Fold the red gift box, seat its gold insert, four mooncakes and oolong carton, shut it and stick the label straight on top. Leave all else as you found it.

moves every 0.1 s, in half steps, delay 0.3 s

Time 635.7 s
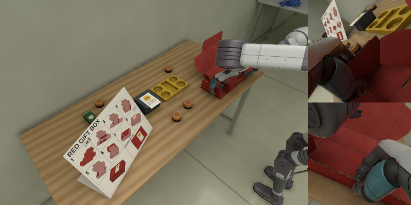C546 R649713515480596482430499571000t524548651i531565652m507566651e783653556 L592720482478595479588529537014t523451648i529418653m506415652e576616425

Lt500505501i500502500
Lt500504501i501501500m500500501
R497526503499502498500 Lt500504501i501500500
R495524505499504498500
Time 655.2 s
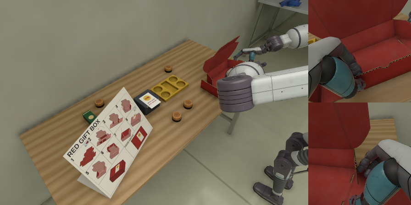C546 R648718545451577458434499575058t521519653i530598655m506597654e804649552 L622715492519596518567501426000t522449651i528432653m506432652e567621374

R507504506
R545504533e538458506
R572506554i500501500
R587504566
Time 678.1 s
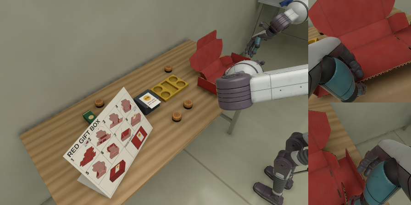C546 R657690543467591474504529596058t522519653i530597655m506598655e777601571 L620714493519597518569500427016t521460652i528424653m506423653e567620375

R500496492517482507500t499499501i500497501m499496501 L493440504498510506500t500505500i501494500m500495500
R500498492517482505500t499499501i500498501m500496501 L488454505500518508500t501507500i501493500m500493500
R500500492517482505500i500496500m500495500 L484476506499526512500t501507500i500494500e496464491
R498498491517480505500t500505500i500496500m500495500 L480488505500532515500i500497500e497464489
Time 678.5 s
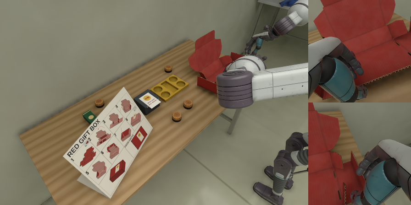C546 R657689541467593483489514598043t522528653i530590654m506593654e778600571 L620703494518597518567501426029t521466653i529416655m506417655e566613373

R498498491517480507500t500502500i500499500m500498500 L476494506500536516500
R498498491517482507500t501509498i500494499m500497499 L477496506500536516500
R500496492517482507500t500501500i500498500m500498500 L477496506500536516500t500501500
R500496494517482505500t500502500i500496500m500495500 L477496506501536517500i500501500
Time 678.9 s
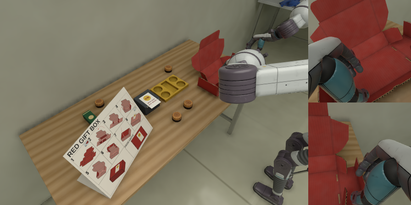C546 R657688540466593489477503597037t521529653i530586655m506587655e779601570 L617698495513598515554506416042t522473653i530410655m506410655e565607372

R500498492517480505500t499501501i500497501e509502498 L477496506501536517500e499464498
R498498491517480505500t500503500i500495500m500495500e509502498 L478496504500536516500
R498496491519480507500t500504500i500495500m500495500e511504497 L478494504500536516500
R500498492517482507500t500504500i500495500m500495500 L477496506500534516500
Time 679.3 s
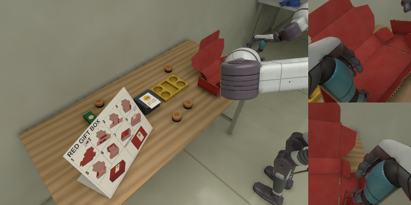C546 R657688539463593496464490593030t522533653i530582654m506584654e781603570 L612697496504599513530511405043t522474653i530410655m506410655e565602370

R500498492517482507500t500504500i500495500m500495500 L477496506500534516500e501466511
R500498492517482505500t500504500i500495500m500495500 L478496504500536516500e501474504
R500498494517480505500t500504500i500496500m500495500 L478496504500536516500e501484498
R500498494517480505500t500504500i500496500m500495500 L478496504500536516500e501484502
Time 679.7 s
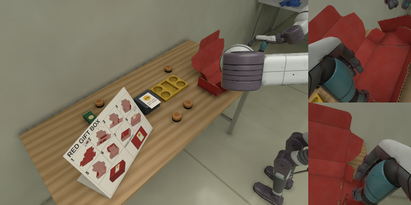C546 R656687537460592503452477585019t522537653i530576655m506578654e783603570 L606696497495599513503513401043t522474653i530411655m506410655e565593371

R500498492517480507500t500504500i500494500m500495500 L478496504500536516500e502478509
R500498492517482507500t499504500i500494500m500495500 L478498504500536516500e502468515
Rt499504500i500495499m500495500 L477496506500536516500e504458524
R500500500504496501500t500504500m500496500 L477496506500536516500e505446533
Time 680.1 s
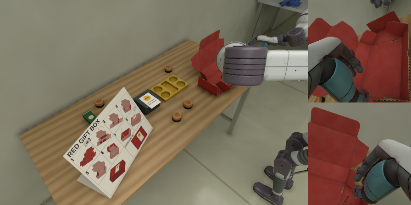C546 R656686536456589509441463572007t522543653i530570655m506571655e787604569 L601695498485598516473512404043t522474653i530411655m506410655e565588372

Rt500505500i500499500 L478498504500534516500t500499500m500501500e511430551
Rt500505500 L480502505498534516500e516410567
Rt501507497i500495498m500497498 L479500509498526514500e518422568
R502500501t502515494i500489495m500495497 L480508513499518510500e513462549
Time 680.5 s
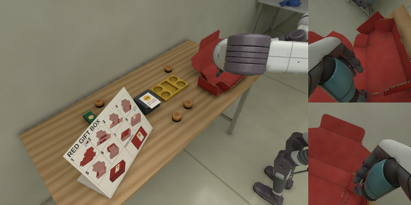C546 R656685535453587512438457566000t521547653i530564654m506565655e788605569 L597694499479596521451508413043t522474653i530411655m506410655e566581375

Rt502521492i499485494m501494497 L482516514498514508500e494528507
Rt502513496i499491497m501498499 L471516521500512506500
Rt501504499i500496499m500501501 L456536531499508502500
Rt500499500i501499499m500502501 L454544537499504502500
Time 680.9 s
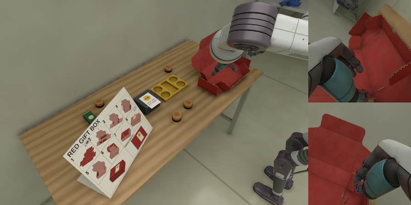C546 R656686535453588512437458565000t521551652i530564654m506562653e788605569 L592695501474593525435502424042t522473653i530411655m506411655e569568387

L472530525
hold
L501498502502500501500
hold
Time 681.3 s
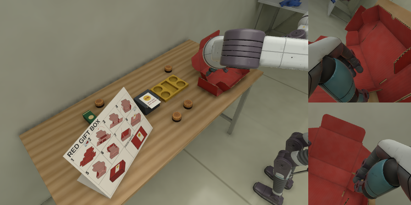C546 R656685535453588512437458565000t521551653i530565655m506562654e788605568 L585701506474593525430500428042t522473653i530411655m506411655e566586384

hold
hold
hold
Rt501502499i499498500 L499502502
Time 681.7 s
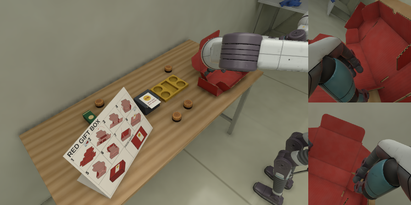C546 R656685535453588512437458565000t521550653i531565654m506563654e788605568 L584702508473593526430500428042t522473653i530411655m506411655e565588385

hold
hold
hold
R500500500 L487516511
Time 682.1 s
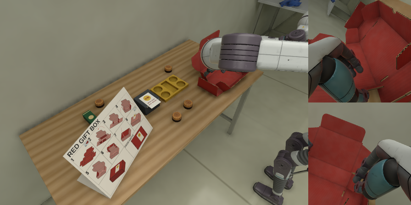C546 R656686535453588512437458565000t521550652i531565655m506563654e788605568 L584702508473593526430500428042t522473653i530411655m506411655e565588385

Ri500498499 L476532518500502500500
L479544515e498544514
Ri500498499 L490540507t500499500i500502500m500502500e500528515
L497530503t500497500m500501500
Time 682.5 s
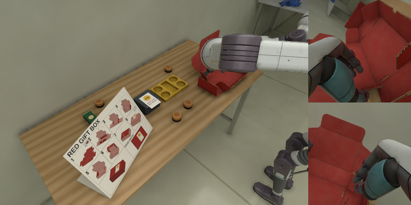C546 R656685535453588512437458565000t521550652i530565655m506563654e788605568 L583703509473593526430500428042t522473653i530411655m506411655e565589385

L502518501t500490498i500506499m500503499
L502508501t499500500i500501500m499500500
L500504500t500502500
R500500500 Lt500504501
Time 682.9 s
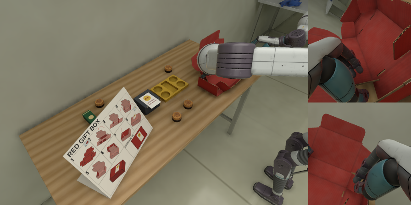C546 R656685536453588512437458565000t521550652i530565655m506563654e788605568 L580711511474593526429500429039t522472653i530412655m506412655e565597387

Lt500500501i500501500m500501500
Lt500498500
Lt501488498i500508499m501504499
Lt500498500i500501500m500502500
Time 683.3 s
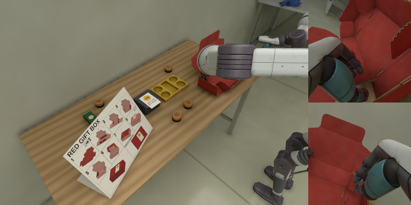C546 R656685535453588512437458565000t521550652i530565654m506563654e788605568 L580712511473593526429500429037t521471653i530414655m505413654e565598388

Lt500494499i500503500m500502500
Lt499503501i500499501m500500501
hold
Lt501492498i500506498m500504499
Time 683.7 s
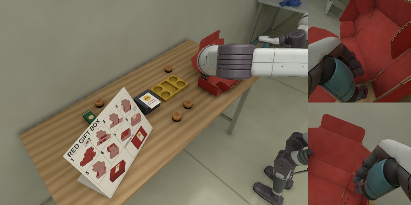C546 R656685535453588512437458565000t521550652i530565654m506563654e788605568 L580712511473593526429500429028t522465653i530418654m506416654e565598388

Lt500499500i500502500m500502500
Lt500499500i500502500m500504500
Lt500496499i500503499m500502499
Lt500502501i500501500m500501500
Lt500499500i500501500m500501500
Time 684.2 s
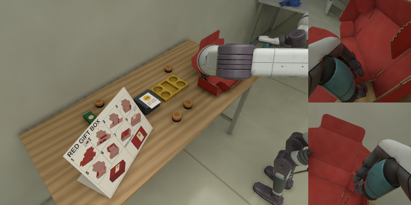C546 R656685535453588512437458565000t521550652i530565654m506563654e788605568 L580712511473593526429500429022t522462652i530421654m506418654e565598388

Lt501490497i500506498m500504499
Lt500499500i500501500m500502500
Lt500499500
Lt500490497i500506498m500503499
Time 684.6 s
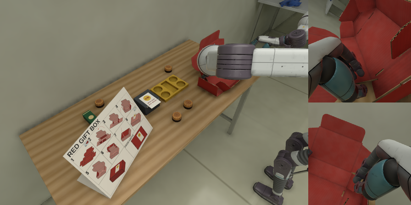C546 R656685535453588512437458565000t521550652i530565654m506563654e788605568 L580712511473593526429500429021t522462653i530422654m506420654e565598388

Lt502475491i500516494m500508497
Lt502476491i500516494m500509496
Lt501488495i500509497m500506498
Lt501489496
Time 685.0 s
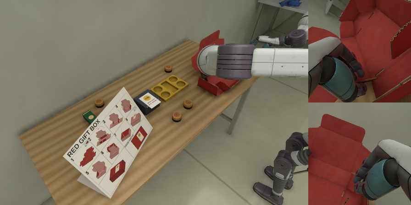C546 R656685535453588512437458565000t521550652i530565654m506563654e788605568 L580712511473593526429500429011t522456651i530426653m506423654e565598388

L500500500t502484494i499513496m501506498
Lt502482493i499514495m501507498
Lt502481492i499515494m501507497
Lt502478491i499518493m500509497
hold
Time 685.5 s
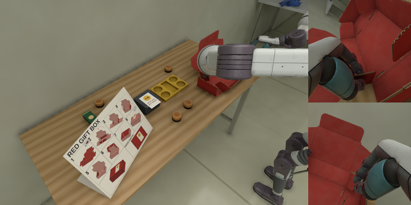C546 R656685535453588512437458565000t521550652i530565654m506563654e788605568 L580712511474593526429500429000t523448649i530430652m506427653e565598387

Lt503478490m500509496
Lt503477490i500519492m501510496
hold
hold
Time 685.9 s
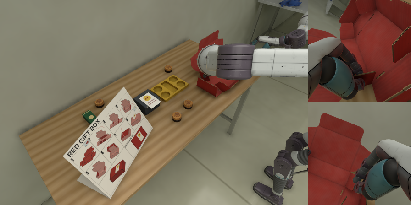C546 R656685535453588512437458565000t521550652i530565654m506563654e788605568 L580712511474593527429500429000t522448650i529431653m506428653e565598387

L501506502
L503510503
L507514504
L508518502
L510522501
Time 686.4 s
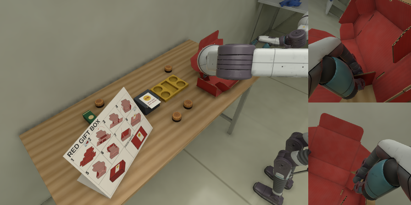C546 R656685535453588512437458565000t521550652i530565654m506563654e788605568 L581712511474593527429500429000t522448650i529431653m506429653e565598388

L513524497e501506511
L515526498t503476489e500510506
L515528498e500512508
L517528499e501512511
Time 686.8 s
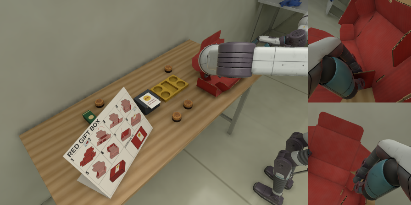C546 R656685535453588512437458565000t521550652i530565654m506563654e788605568 L583713512473592527430501429000t522447650i528431653m506430653e565597390

L517526499e501512511
L516526502e501514511
L518526501e501518511
L516522502e501518504
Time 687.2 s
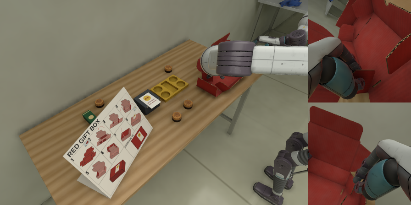C546 R656685535453588512437458565000t521550652i530565654m506563654e788605568 L587715511473592527430500429000t523447650i528429654m507432652e565597391

L516518502e501518504
L518522501e501524504
L518522501e501524502
Le501520502
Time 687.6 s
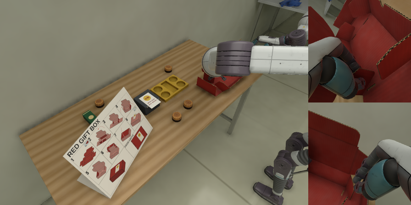C546 R656685535453588512437458565000t521550652i530565654m506563654e788605568 L589718512473592527430500429000t524447650i528428654m507433651e566599392

hold
hold
hold
R471506494510502509500 L504524499e501518504
